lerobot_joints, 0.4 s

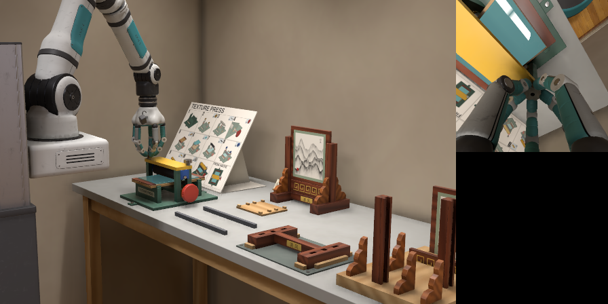R joints -32 22 117 0 41 -57, 454 249 143, 0 0 -100, 1 100 0, 19, tips 0 -15 147, 16 -5 146, 11 15 147, -11 15 147, -16 -5 147. Torso joints 693. Base. Camera -465 -1582 494, 55 82 -17, 83 -56 0
{"j1.pos": -32.4, "j2.pos": 21.9, "j3.pos": 116.8, "j4.pos": -0.4, "j5.pos": 41.2, "j6.pos": -56.7, "grip.pos": 12, "thumb_x.pos": 0.0, "thumb_y.pos": -15.1, "thumb_z.pos": 147.2, "index_x.pos": 15.9, "index_y.pos": -5.3, "index_z.pos": 145.7, "middle_x.pos": 11.1, "middle_y.pos": 15.3, "middle_z.pos": 146.6, "ring_x.pos": -11.1, "ring_y.pos": 15.1, "ring_z.pos": 146.9, "little_x.pos": -16.3, "little_y.pos": -4.7, "little_z.pos": 146.7, "t1.pos": 692.7, "forward.pos": 0.0, "left.pos": 0.0, "turn_left.pos": 0.0}

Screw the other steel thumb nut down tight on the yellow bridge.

{"j1.pos": -32.5, "j2.pos": 22.1, "j3.pos": 116.6, "j4.pos": 0.0, "j5.pos": 41.4, "j6.pos": -6.5, "grip.pos": 3, "thumb_x.pos": 0.0, "thumb_y.pos": 1.3, "thumb_z.pos": 137.9, "index_x.pos": -3.8, "index_y.pos": -1.7, "index_z.pos": 133.1, "middle_x.pos": -5.7, "middle_y.pos": -0.5, "middle_z.pos": 132.9, "ring_x.pos": 2.9, "ring_y.pos": -4.7, "ring_z.pos": 132.2, "little_x.pos": 3.0, "little_y.pos": 6.1, "little_z.pos": 133.6, "t1.pos": 692.5, "forward.pos": 0.0, "left.pos": -0.1, "turn_left.pos": 0.0}
